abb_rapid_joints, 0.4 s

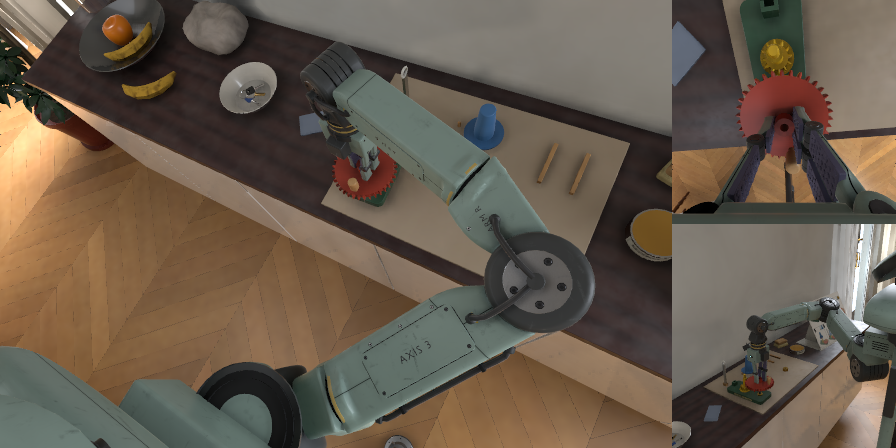R joints 42 108 -85 113 -71 88 76, 651 126 114, 0 0 -100, -9 -100 0, 22. Torso joints 589. Base. Camera 368 -155 816, 20 35 -92, 48 -85 -21
MoveAbsJ [42.2,107.7,-84.7,112.6,-71.4,88.0,76.0], vmax, fine, tool0;
g_MoveTo 21.8;
Set_torso [589.0];
Set_base [0.0,0.0,0.0];

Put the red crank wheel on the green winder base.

MoveAbsJ [42.2,107.2,-85.7,113.3,-72.4,87.1,76.8], vmax, fine, tool0;
g_MoveTo 0.1;
Set_base [-0.1,0.1,0.0];
